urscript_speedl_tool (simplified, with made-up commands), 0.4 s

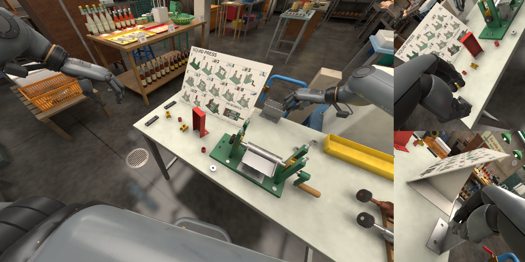R 428 406 476, -17 95 28, -76 -30 57, 0, tips 16 42 123, 24 55 125, 6 55 125, -13 40 62. L -291 272 360, 0 100 0, -90 0 -43, 32, tips 16 -22 123, 26 -71 125, 6 -71 125, -15 -71 121. Base. Head 14 50. Camera 1312, 0 77 64, 100 0 0

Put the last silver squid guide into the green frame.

right: speedl(in_tool([0.004, 0.014, -0.034, -0.01, -0.01, 0.01]), a=5)
right: rq_move(255)
right: set_thumb([0.000, 0.000, 0.000])
right: set_index([0.000, -0.003, -0.001])
right: set_middle([0.000, 0.000, 0.000])
right: set_ring([0.000, 0.003, -0.008])
left: speedl(in_tool([0.000, 0.000, 0.000, 0.00, 0.00, 0.00]), a=5)
left: rq_move(168)
left: set_thumb([0.000, 0.000, 0.000])
left: set_index([0.000, 0.000, 0.000])
left: set_middle([0.000, 0.000, 0.000])
left: set_ring([0.000, 0.000, 0.000])
set_base([0.000, 0.000, 0.000])
set_head([0.00, 0.00])
